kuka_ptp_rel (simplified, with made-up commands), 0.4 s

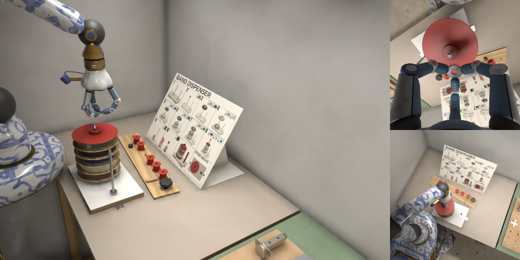R joints 23 -7 4 128 1 59 -53, 336 -90 233, 0 0 -100, 83 56 0, 25, tips 0 -22 132, 18 10 132, -16 10 132. Torso joints 582. Base. Camera 64 -1043 676, 49 74 -46, 84 -54 4

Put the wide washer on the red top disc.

PTP_REL {A1 0.48, A2 -3.04, A3 -1.21, A4 1.43, A5 0.08, A6 1.56, A7 -2.56}
GRIP(9.7)
